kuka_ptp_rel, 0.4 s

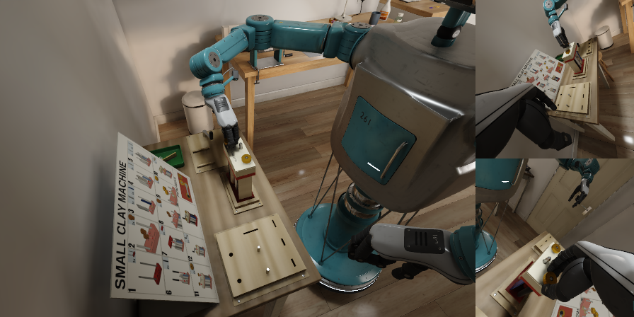R joints 100 46 -91 87 121 -68 -57, 514 -170 195, 0 0 -100, -3 100 0, 23, tips 15 26 125, 24 64 126, 7 64 125. L joints 98 85 -75 129 100 -64 -1, 401 281 253, 0 0 -100, -69 72 0, 35, tips 15 -12 125, 15 -81 126, 7 -43 74. Torso joints 285. Base. Camera 658 340 667, -22 -65 -72, -94 35 -3

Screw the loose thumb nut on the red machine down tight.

R: PTP_REL {A1 0.73, A2 2.06, A3 -1.13, A4 4.05, A5 -3.25, A6 4.92, A7 8.82}
R: GRIP(5.1)
R: SET_thumb({thumb_x 0.5, thumb_y 11.6, thumb_z -3.9})
R: SET_index({index_x -0.6, index_y -5.8, index_z -2.5})
R: SET_middle({middle_x -1.0, middle_y -5.3, middle_z -2.5})
L: PTP_REL {A1 -0.05, A2 0.02, A3 -0.04, A4 -0.13, A5 0.05, A6 0.05, A7 -0.17}
L: GRIP(35.5)
